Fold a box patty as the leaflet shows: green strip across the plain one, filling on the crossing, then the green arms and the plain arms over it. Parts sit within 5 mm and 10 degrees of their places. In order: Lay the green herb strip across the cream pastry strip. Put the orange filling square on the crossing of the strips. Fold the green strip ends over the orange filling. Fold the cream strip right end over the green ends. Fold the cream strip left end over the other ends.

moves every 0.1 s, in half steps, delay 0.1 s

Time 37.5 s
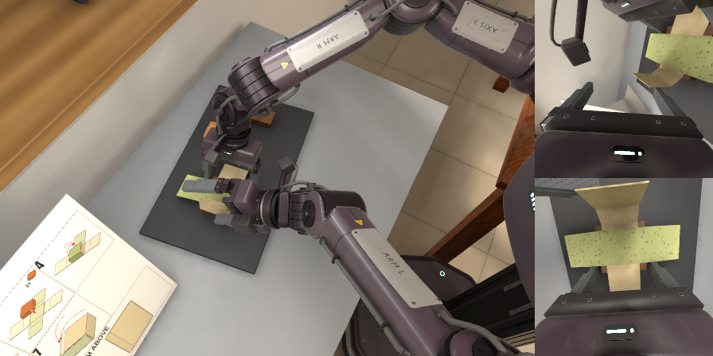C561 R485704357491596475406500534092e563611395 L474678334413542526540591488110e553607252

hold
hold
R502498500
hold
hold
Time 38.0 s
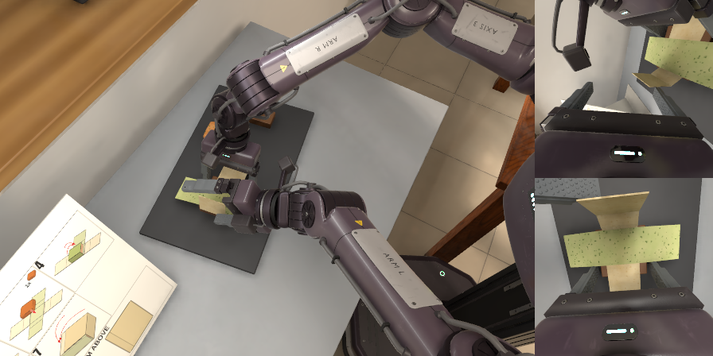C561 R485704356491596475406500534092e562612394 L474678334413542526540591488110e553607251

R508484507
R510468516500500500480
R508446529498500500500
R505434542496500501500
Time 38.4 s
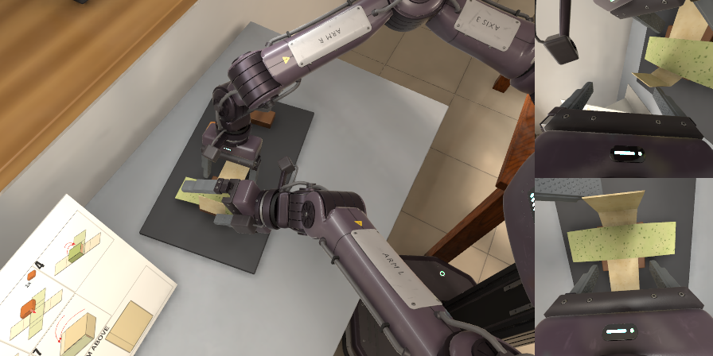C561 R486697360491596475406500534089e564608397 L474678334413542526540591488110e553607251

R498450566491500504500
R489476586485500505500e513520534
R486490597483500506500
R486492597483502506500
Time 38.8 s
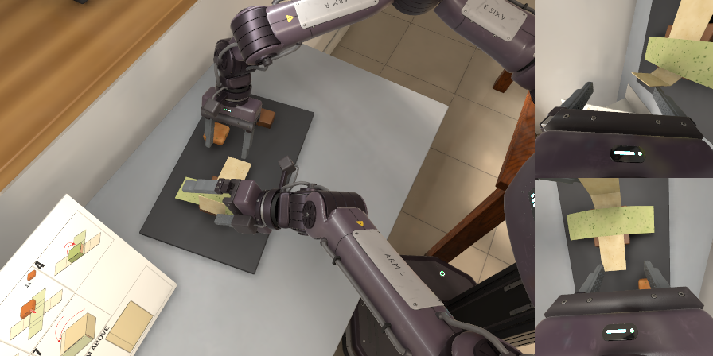C561 R483690378488593465406500534072e569609405 L474678334413542526540591488110e553607251

R487490593483502506500
R487490584485500507500
R491490565489500506500
R495494544493500504500
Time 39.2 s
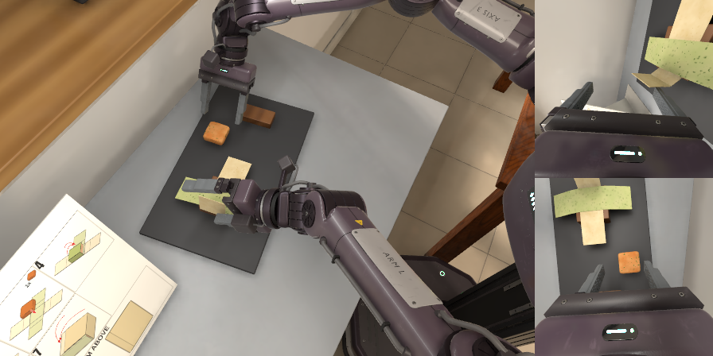C561 R480689397483588455406500534072e569613407 L474678334413542526540591488110e553607251

R500496520
R503498504498500500500
hold
hold
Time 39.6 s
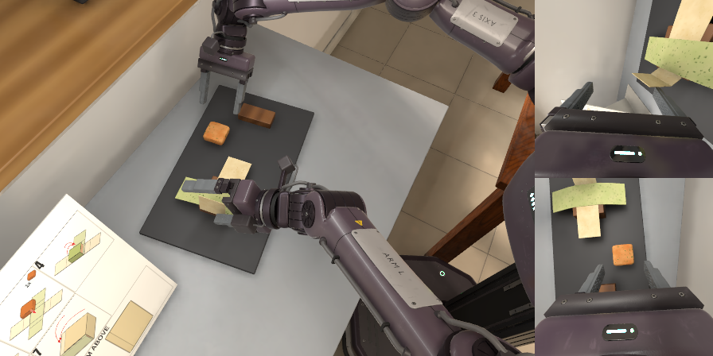C561 R479688400483586453406500534072e568614406 L474678334413542526540591488110e553607251

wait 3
R505498497
hold
hold
R503518483
R498538470502498500500
R495546466
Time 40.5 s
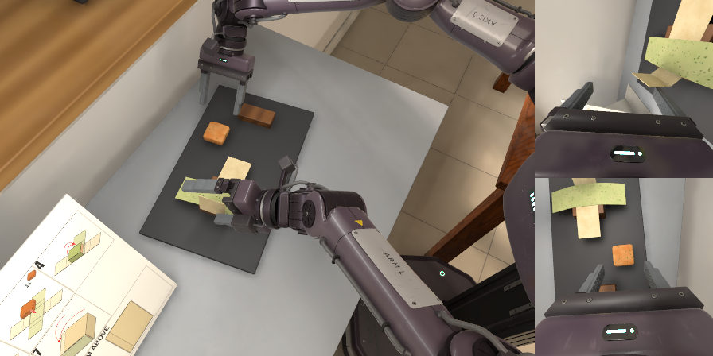C561 R479691398483587453406500534072e567616406 L474677334413542526540591488110e553607251

R493544469500498502500
R497540474
R498530480
R501516487
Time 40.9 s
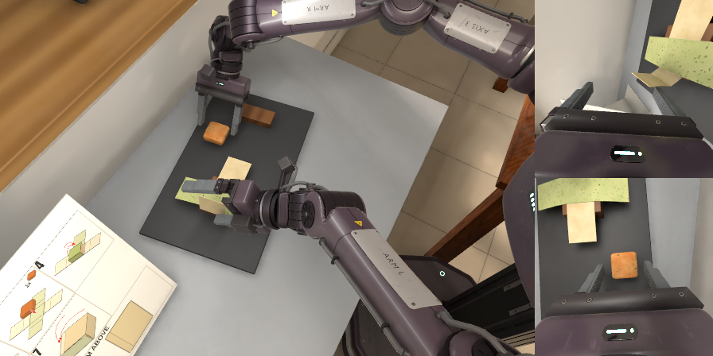C561 R477701392484587453406500533072e565621403 L474678334413542526541591488110e553607251

R505504493500500500500
hold
R504498497500500500497
R504498497500500500496
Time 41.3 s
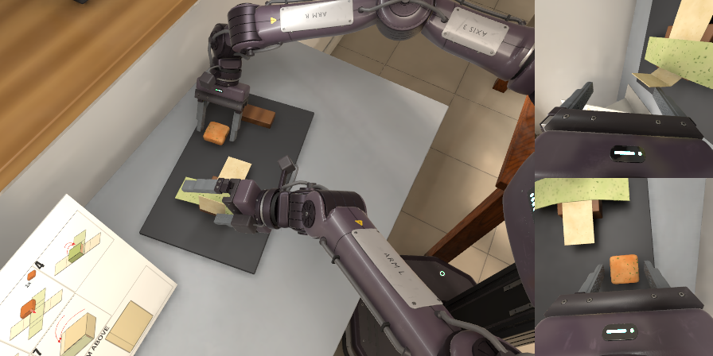C561 R476703391484587453406500533072e565622403 L474678334413542526540591488110e553607251

hold
hold
R506496499500500500497
hold
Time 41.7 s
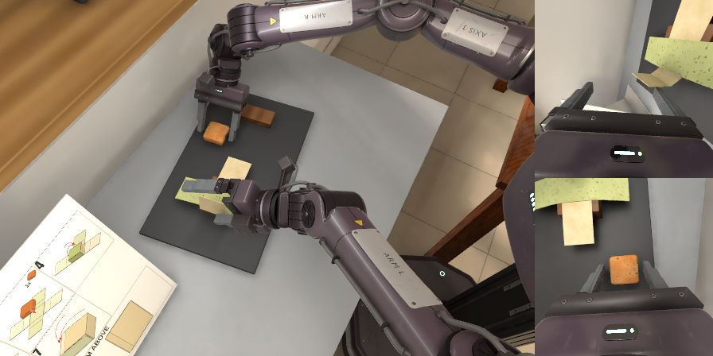C561 R476703391484587453405500533064e565622403 L474678334413542526540591488110e553607251

R506498499500500500497
hold
R504498497500500500497
hold
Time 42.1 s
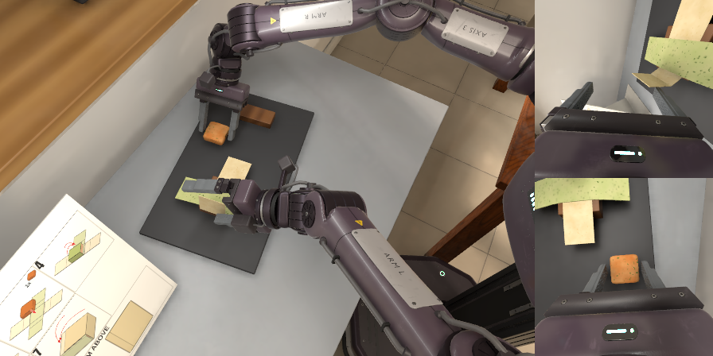C561 R476703391484586452405500533058e565622403 L474678334413542526540591488110e553607251

R505498497500500502497
hold
R506496499500502500497
hold
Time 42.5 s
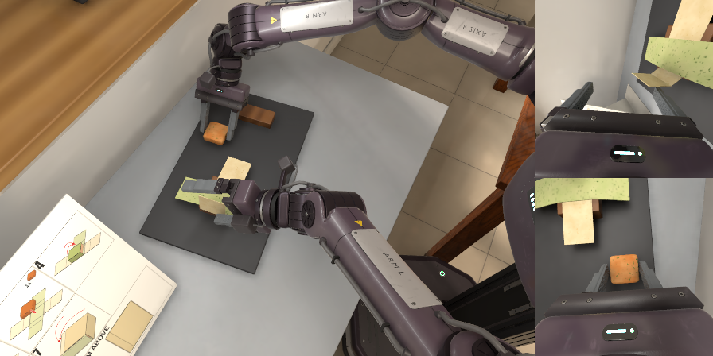C561 R477703391483586453405500533052e566622404 L474678334413542526540591488110e553607251

R503498495502500500497
hold
R504498497500500500497
hold
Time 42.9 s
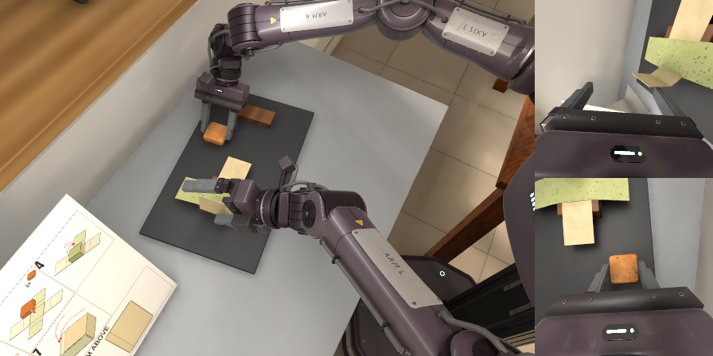C561 R476702391484587453406500533050e565622403 L474678334413542526540591488110e553607251

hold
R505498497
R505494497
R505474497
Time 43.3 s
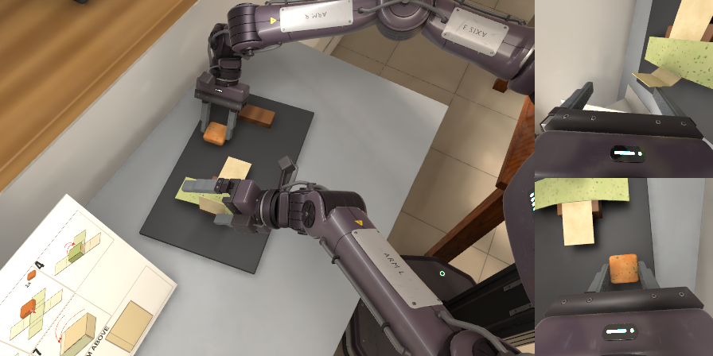C561 R476702391484587453406500533050e565622403 L474678334413542526540591488110e553607251

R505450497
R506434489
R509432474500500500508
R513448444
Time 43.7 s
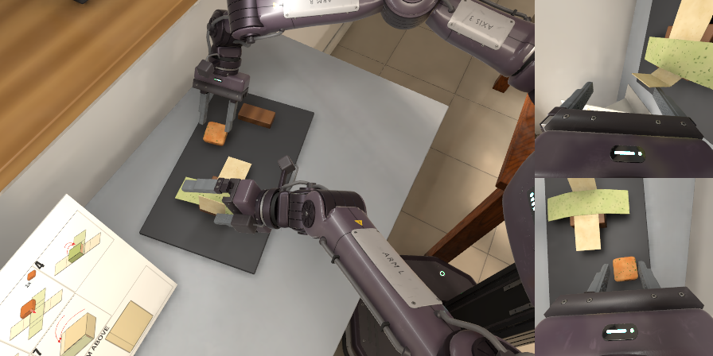C561 R477690389483587453406500533048e567614405 L474677334413542526540591488110e553607251

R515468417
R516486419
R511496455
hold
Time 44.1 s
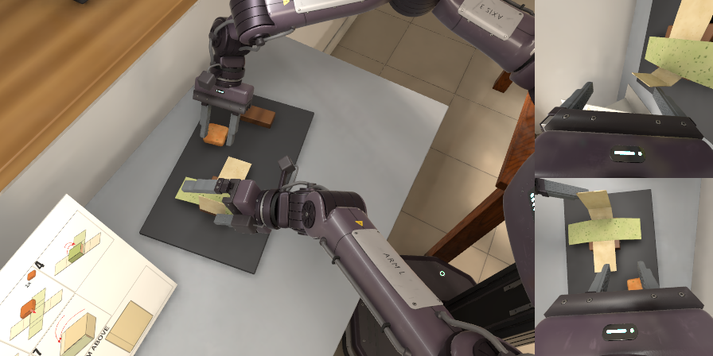C561 R479686374483587453406500533049e569610407 L474677334413542526540591488110e553607251

hold
R505500522500500500523
R504502548
R503504573
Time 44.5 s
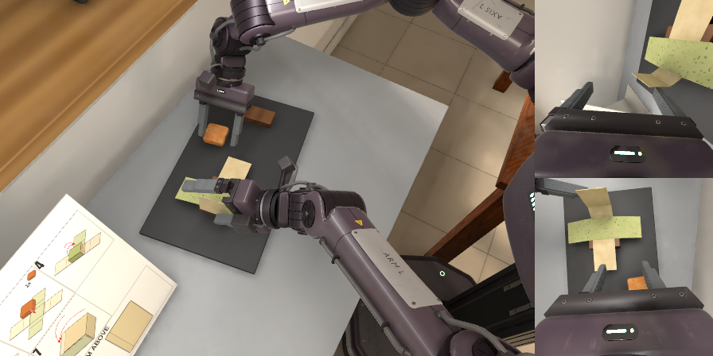C561 R479687380483587453406500533072e570611407 L474678334413542526540591488110e553607251

R504508587
R504506577
R503502553
R503500526
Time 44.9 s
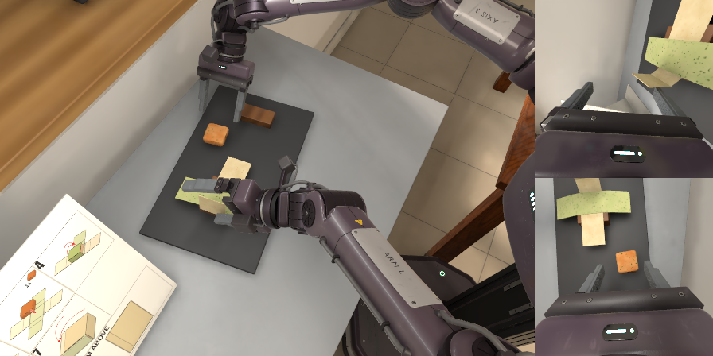C561 R479688396484587453406500533072e569613407 L474678334413542526541591488110e553607251

hold
hold
hold
hold
R499518488500494500500
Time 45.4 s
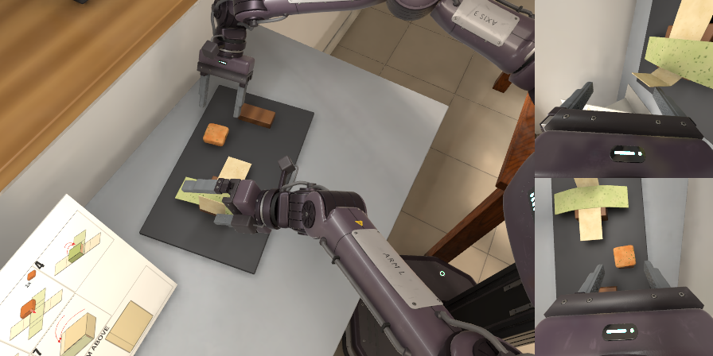C561 R479688397484587453406500533072e568613406 L474677334413542526540591488110e553607251

R495538478500488500500
R492546473500488500500
R492544473500492500500
R497540474
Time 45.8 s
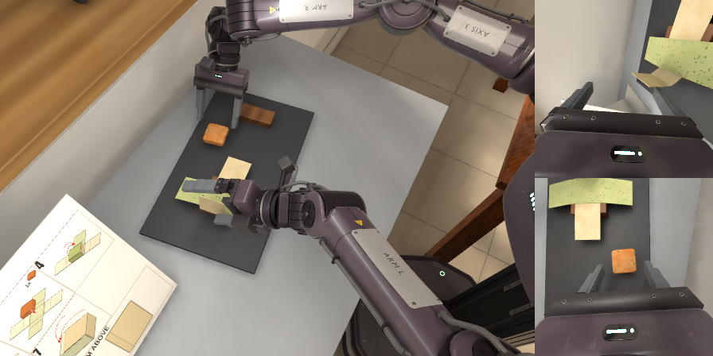C561 R476698393488587451403501525072e564620400 L474678334413542526541591488110e553607251

R502532479
R503516487500500502500
hold
hold
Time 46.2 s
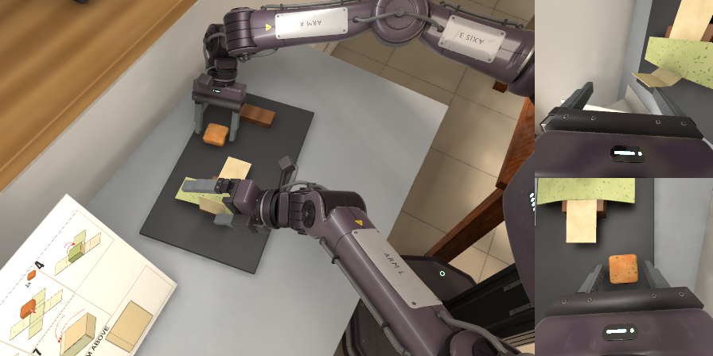C561 R476703390487587452403500525072e563623399 L474677334413542526540591488110e553607251

R505498497500500500497
R505498497500500500496
hold
hold
R506496499500500500497
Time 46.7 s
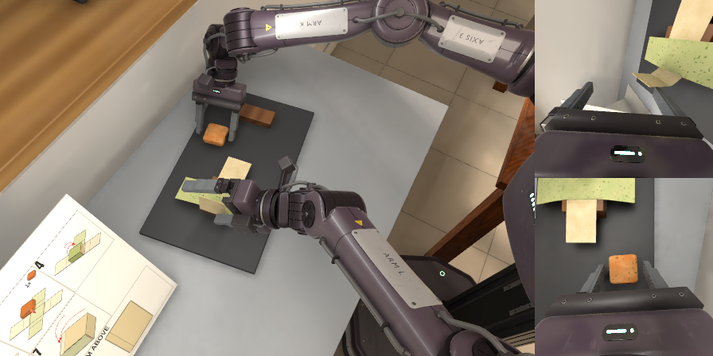C561 R476703390488587451403500525068e563623399 L474678334413542526540591488110e553607251

hold
R505498497500500500497
hold
R505498497500500502497
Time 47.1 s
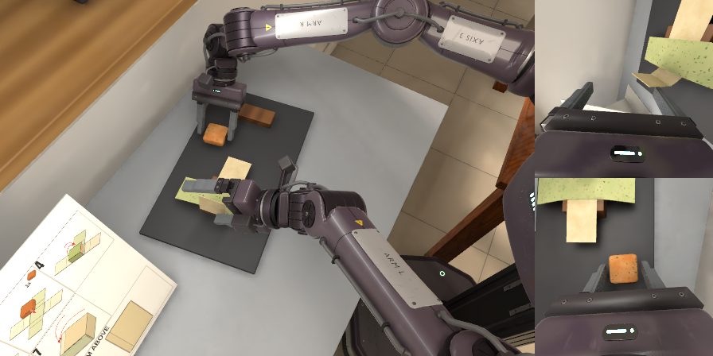C561 R476703390488586451403500525062e563623399 L474678334413542526540591488110e553607251

hold
R505496497500502500497
hold
R504498497500500500497
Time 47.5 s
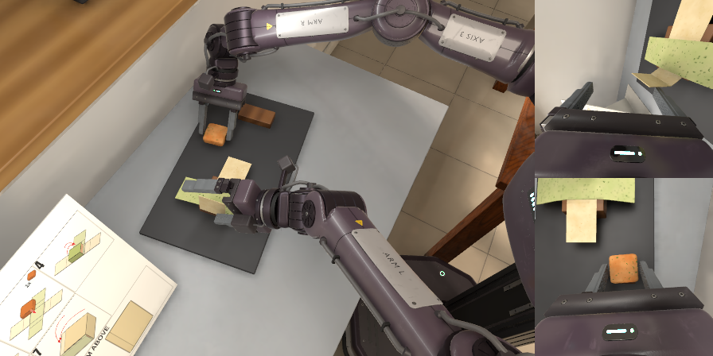C561 R476703390487586451403500526056e563623400 L474678334413542526540591488110e553607251

hold
R505498497502500500497
hold
R505496497500500500497
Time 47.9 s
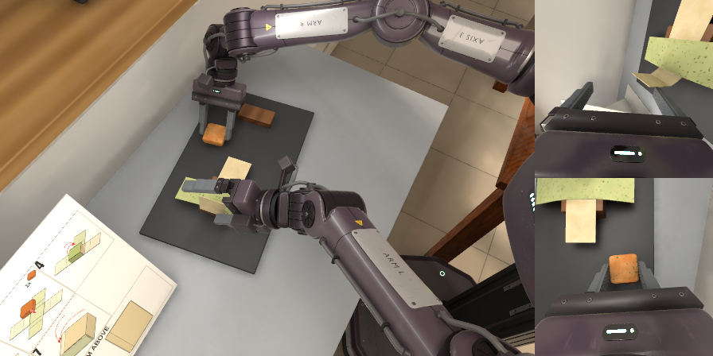C561 R476703390487587452403500525051e563623399 L474678334413542526540591488110e553607251

hold
hold
hold
R505474497
R507448496
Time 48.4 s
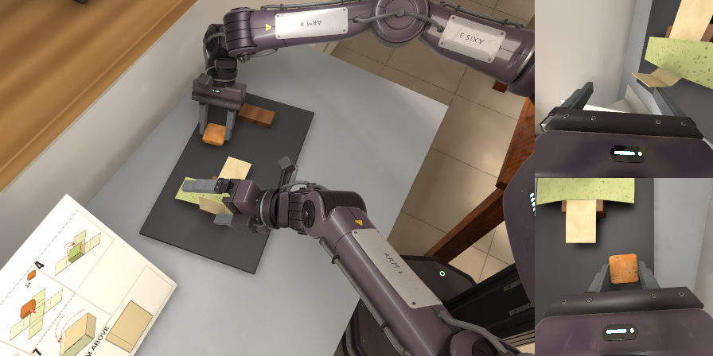C561 R476702390488587452403500525050e563622399 L474678334413542526540591488110e553607251

R506432491
R509432476500502500500
R513448446500504500500
R518468421500506500500
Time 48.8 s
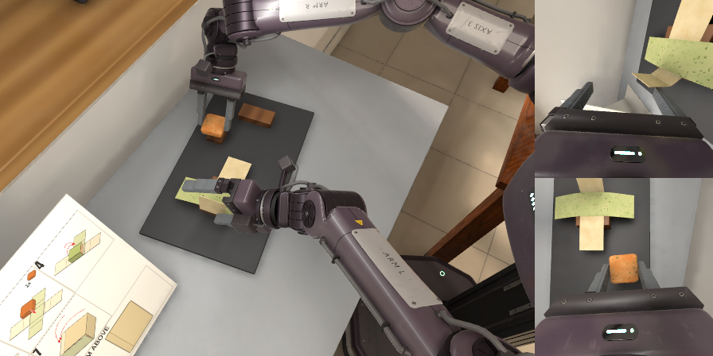C561 R476689387487587452404500526050e566612403 L474677334413542526540591488110e553607251

R519486404500506500500
R520498400500506500500
R520510400500506500500
R519516404500506500500
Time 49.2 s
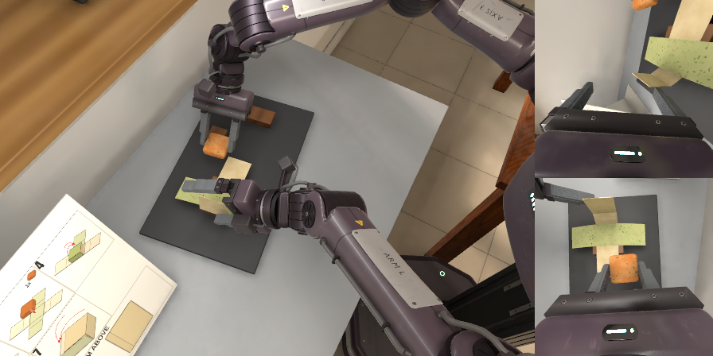C561 R480687366485587453405500531050e569610406 L474677334413542526540591488110e553607251

R516516421e488524490
R512512442498502500500e487524486
R508508468498502500500e492512489
hold
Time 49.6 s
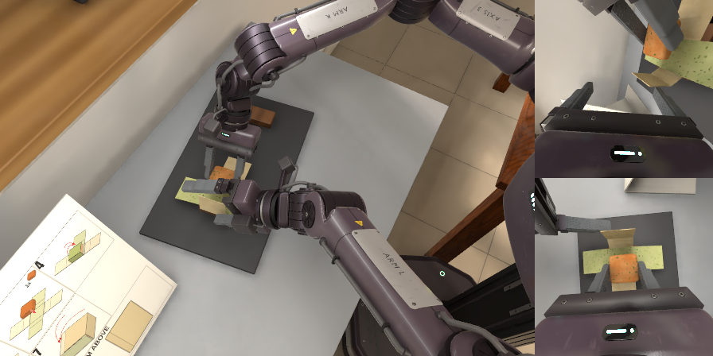C561 R483691351483587453406500533050e568614405 L474678334413542526540591488110e553607251

hold
R504496499
hold
hold
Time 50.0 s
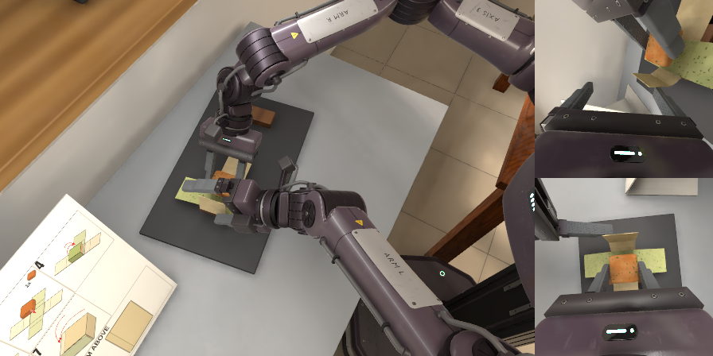C561 R483690351483586453406500534050e568613406 L474678334413542526540591488110e553607251

hold
hold
hold
R502498500
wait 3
R499516486
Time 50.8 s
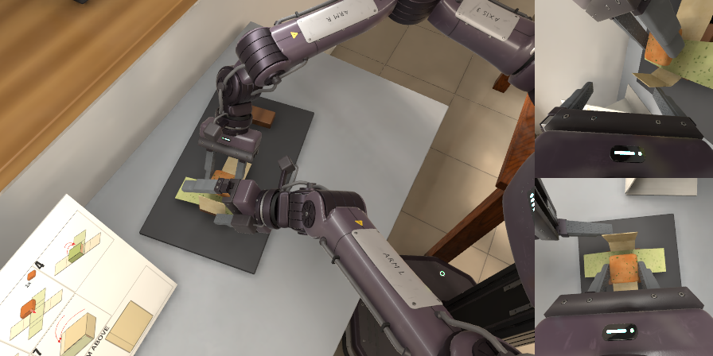C561 R483690351483586453406500534050e568614406 L474678334413542526540591488110e553607251

R495534477502500500500
R496538480
R498528492
R504514497
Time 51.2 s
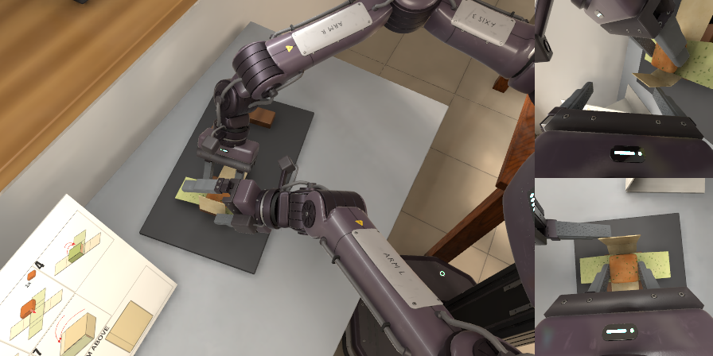C561 R481697347483587453406500534050e565617402 L474678334413542526541591488110e553607251

R504502499500500500514
hold
hold
hold
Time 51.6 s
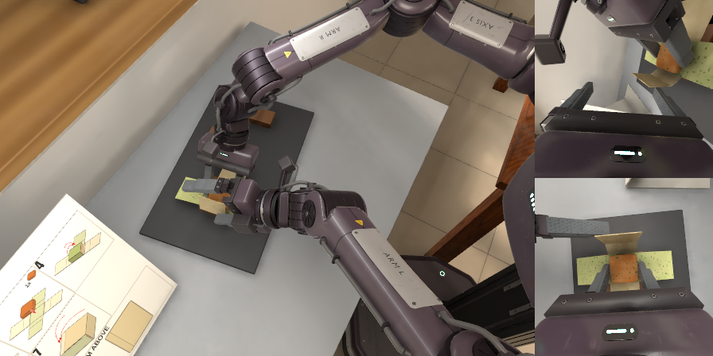C561 R482699348484587453406500534050e565618402 L474677334413542526540591488110e553607251

hold
hold
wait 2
R504494501
R508476509
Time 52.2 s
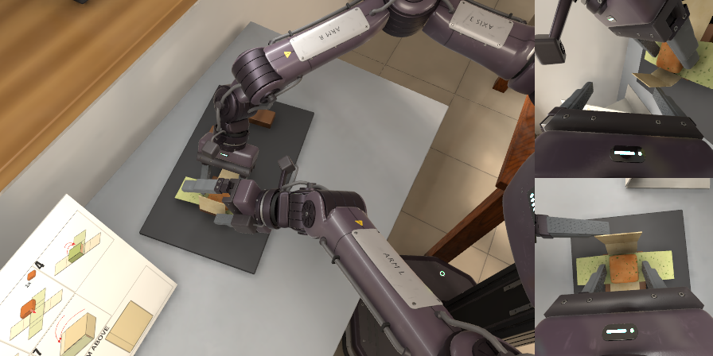C561 R482698348484587453406500534064e565617402 L474678334413542526540591488110e553607251

R508456517498504500540
R505446523491516496540
R498448529483530489540
R489462527474540483540
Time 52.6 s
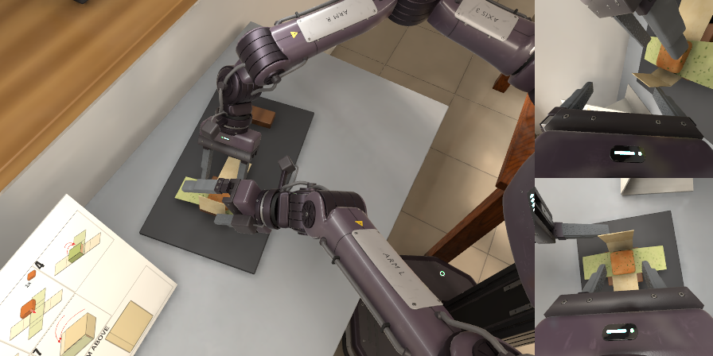C561 R482688353481584450411506545064e569615408 L474677334413542526540591488110e553607251

R484478522469546480540 L504496497
R481486518466548476535 L519488492
R481484518466546474500 L536478488500500500468
R484484520466544474500 L551476491
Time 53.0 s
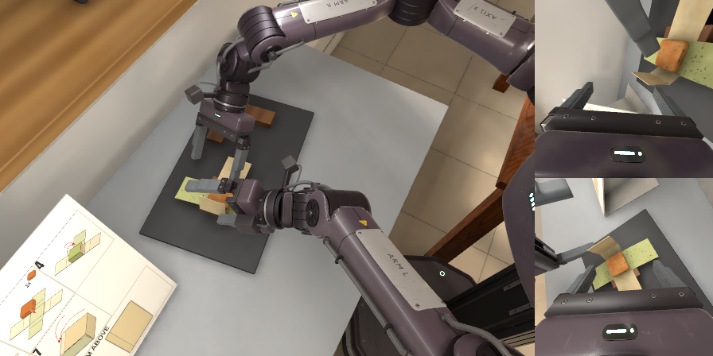C561 R477684358475574438435535568110e572621413 L478675333413542526541591488110e554605249

R486486519464544473500 L555480501
R484488520463542471500 L541492512
R482490520463538469500 L525506519
R482494520462536467500 L521524530
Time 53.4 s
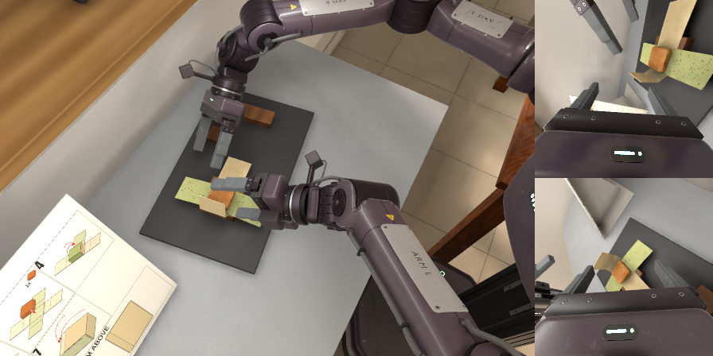C561 R473682363469562428469565569110e573628414 L487674336413542526540591488078e554605250

R482494520460536467500 L525536540
R484494520460534465500 L526536537
R486494519462530467500 L522528528
R488492513468524472500 L513516514
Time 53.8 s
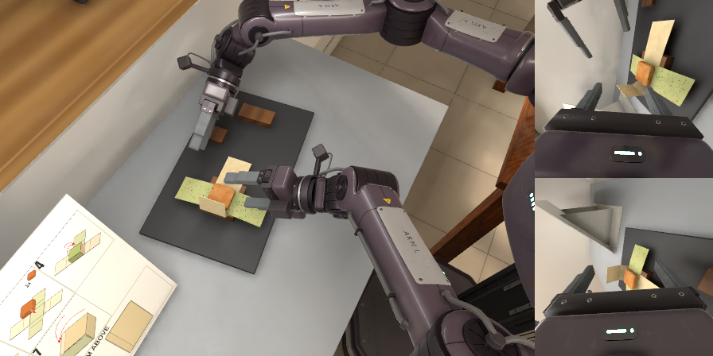C561 R468681368464548420505587550110e572634412 L491681344413542526541591488078e553611258

R493494508475516479500
R498496502488508490500
hold
hold
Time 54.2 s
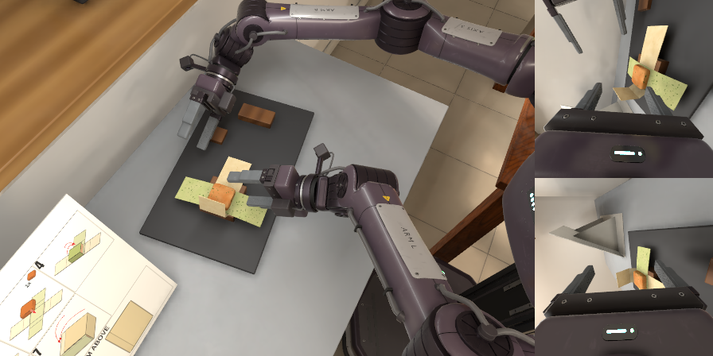C561 R467681370462542418518591538110e571636411 L492682344413542526541591488078e552611259

hold
hold
hold
R505496495
R507496494
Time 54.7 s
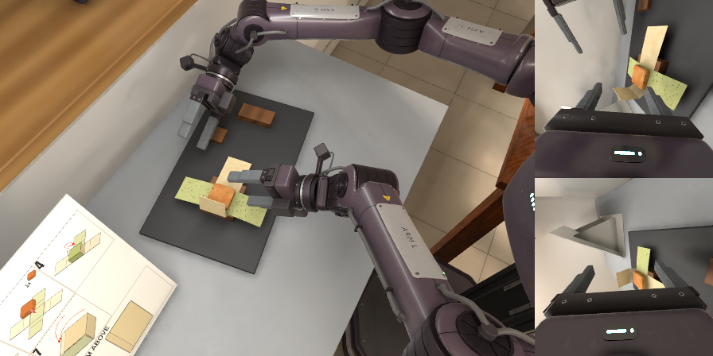C561 R467681370462542418517591539110e571636411 L492682344413542526541591488078e552611259

L504498497
hold
hold
R499516484 L490510500
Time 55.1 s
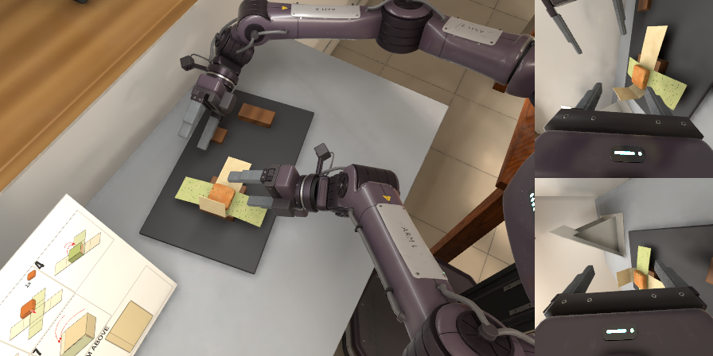C561 R467680370462542418517591539110e571636411 L492682344413542526541591488078e552611259

R494532471500500498500 L478520505
R490542461 L475526507
R487540458 L475524505
R489532457 L480514504
